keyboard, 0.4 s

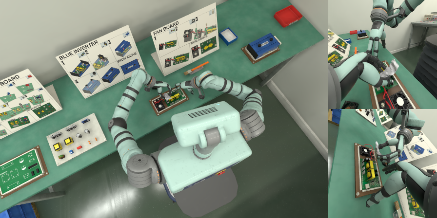R 107 1091 475, 0 100 0, -96 0 28, 81, tips 13 -10 103, 18 89 104, 3 90 105. L 4 1091 445, 29 78 -55, -89 0 -46, 25, tips 13 -19 105, 18 -57 105, 3 -56 105. Base. Camera 1177, -1 95 32, 100 1 0

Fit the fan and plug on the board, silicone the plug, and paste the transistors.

L> d5 f2 w1 k1 q1 x15
